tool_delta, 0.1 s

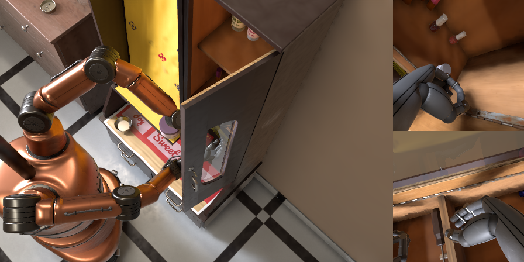R 128 1514 593, 42 -78 47, 88 47 0, 13, tips 12 27 104, 18 52 105, 3 52 105, -11 53 103. L 179 1369 609, 93 -3 -36, -29 -68 -68, 0, tips 14 -33 90, 16 -42 91, 6 -37 57, -8 -35 50. Camera 2425, 2 92 39, 100 -3 0

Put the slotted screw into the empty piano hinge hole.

R500500500t500500500i500500500m500500500r500500500 L498500499501495503500t500499499i500500500m500500501r500500501
